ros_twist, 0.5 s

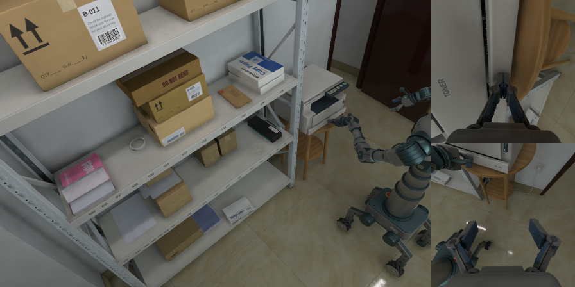R 424 -331 176, 65 28 -70, 41 -91 1, 96. L 687 -35 42, 82 -2 -57, -57 -1 -82, 0. Base. Camera -264 1379 1581, 64 -28 -72, -55 -82 -16

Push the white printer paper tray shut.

right_twist: {linear: {x: 0.000, y: 0.000, z: 0.000}, angular: {x: 0.00, y: 0.00, z: 0.00}}
right_gripper: {position: 0.096}
left_twist: {linear: {x: 0.025, y: -0.001, z: -0.001}, angular: {x: 0.00, y: 0.00, z: 0.00}}
left_gripper: {position: 0.000}
cmd_vel: {linear: {x: 0.000, y: 0.000}, angular: {z: 0.000}}
